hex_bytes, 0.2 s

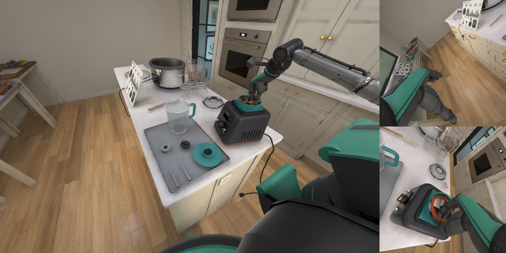R 301 288 519, 9 98 -18, -6 18 98, 6, tips 15 35 124, 24 55 126, 7 56 125, -10 42 58, -21 41 52. L -552 158 60, 0 100 0, 50 0 -87, 96, tips 15 12 123, 21 -106 124, 4 -106 125, -13 -107 122, -28 -104 102. Base. Head -30 40. Camera 533, 1 65 76, 100 -1 0

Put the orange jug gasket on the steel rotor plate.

80482981D800800800FFF800800800800800800800800800800800800800800800800800800800800800000800800800800800800800800800800800800800800800800800800800800
